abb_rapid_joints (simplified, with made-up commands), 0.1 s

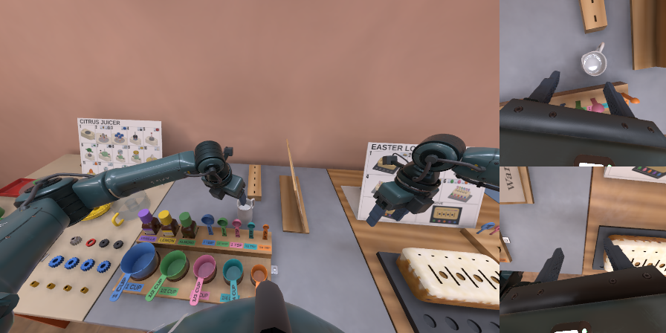R joints 103 68 -108 110 -87 84 24, 417 -328 185, -1 0 -100, 30 -95 0, 71. L joints 68 37 -73 110 -119 86 47, 479 102 157, 31 -12 -94, -37 -93 0, 78. Torso joints 488. Base. Head 5 38. Camera 115 8 569, 79 7 -61, 9 -100 0
T_ROB_R: MoveAbsJ [103.0,68.0,-107.5,110.2,-87.0,83.8,23.9], v10, fine, tool0;
T_ROB_R: g_MoveTo 70.9;
T_ROB_L: MoveAbsJ [68.2,36.7,-73.2,110.1,-119.4,85.9,47.3], v10, fine, tool0;
T_ROB_L: g_MoveTo 78.1;
Set_torso [488.2];
Set_base [0.0,0.0,0.0];
Set_head [5.4,37.8];

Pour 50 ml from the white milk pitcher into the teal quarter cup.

T_ROB_L: MoveAbsJ [66.0,29.5,-75.4,106.5,-129.3,88.9,65.7], v300, fine, tool0;
